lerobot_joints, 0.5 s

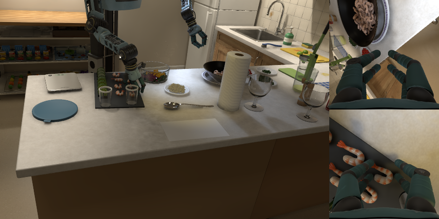R joints 34 22 -8 51 38 -86 -7, 534 -333 938, 1 25 -97, 100 -4 0, 43, tips 19 -29 132, 19 30 131, -19 33 131, -19 -34 131. L joints 70 70 -96 117 34 -59 77, 510 309 1073, 57 12 -81, -80 -13 -58, 15, tips 19 16 131, 19 -15 131, -19 -16 131, -19 15 131. Torso joints 913. Base. Camera 1470 -1326 1570, -52 71 -47, 77 63 9
{"right_j1.pos": 33.8, "right_j2.pos": 22.4, "right_j3.pos": -8.2, "right_j4.pos": 50.8, "right_j5.pos": 37.8, "right_j6.pos": -86.1, "right_j7.pos": -6.7, "right_grip.pos": 38, "right_thumb_x.pos": 18.7, "right_thumb_y.pos": -28.7, "right_thumb_z.pos": 131.6, "right_index_x.pos": 18.6, "right_index_y.pos": 30.3, "right_index_z.pos": 131.3, "right_middle_x.pos": -18.6, "right_middle_y.pos": 32.7, "right_middle_z.pos": 131.5, "right_ring_x.pos": -18.6, "right_ring_y.pos": -34.0, "right_ring_z.pos": 131.4, "left_j1.pos": 69.6, "left_j2.pos": 70.1, "left_j3.pos": -95.6, "left_j4.pos": 117.5, "left_j5.pos": 34.5, "left_j6.pos": -59.3, "left_j7.pos": 76.7, "left_grip.pos": 13, "left_thumb_x.pos": 18.5, "left_thumb_y.pos": 15.7, "left_thumb_z.pos": 131.1, "left_index_x.pos": 18.6, "left_index_y.pos": -15.1, "left_index_z.pos": 131.2, "left_middle_x.pos": -18.6, "left_middle_y.pos": -15.7, "left_middle_z.pos": 131.0, "left_ring_x.pos": -18.6, "left_ring_y.pos": 15.3, "left_ring_z.pos": 130.8, "t1.pos": 913.0, "forward.pos": 0.0, "left.pos": 0.0, "turn_left.pos": 0.0}

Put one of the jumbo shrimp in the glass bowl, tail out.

{"right_j1.pos": 34.0, "right_j2.pos": 22.3, "right_j3.pos": -8.1, "right_j4.pos": 49.6, "right_j5.pos": 38.0, "right_j6.pos": -85.3, "right_j7.pos": -7.4, "right_grip.pos": 25, "right_thumb_x.pos": 18.7, "right_thumb_y.pos": -22.1, "right_thumb_z.pos": 130.6, "right_index_x.pos": 18.6, "right_index_y.pos": 22.2, "right_index_z.pos": 131.2, "right_middle_x.pos": -18.6, "right_middle_y.pos": 22.3, "right_middle_z.pos": 131.0, "right_ring_x.pos": -18.6, "right_ring_y.pos": -27.0, "right_ring_z.pos": 131.4, "left_j1.pos": 69.7, "left_j2.pos": 69.9, "left_j3.pos": -95.6, "left_j4.pos": 117.3, "left_j5.pos": 34.7, "left_j6.pos": -59.4, "left_j7.pos": 76.5, "left_grip.pos": 13, "left_thumb_x.pos": 18.5, "left_thumb_y.pos": 16.0, "left_thumb_z.pos": 131.2, "left_index_x.pos": 18.6, "left_index_y.pos": -15.5, "left_index_z.pos": 131.0, "left_middle_x.pos": -18.6, "left_middle_y.pos": -15.8, "left_middle_z.pos": 130.9, "left_ring_x.pos": -18.6, "left_ring_y.pos": 15.7, "left_ring_z.pos": 130.7, "t1.pos": 912.5, "forward.pos": 0.2, "left.pos": -0.1, "turn_left.pos": 0.0}
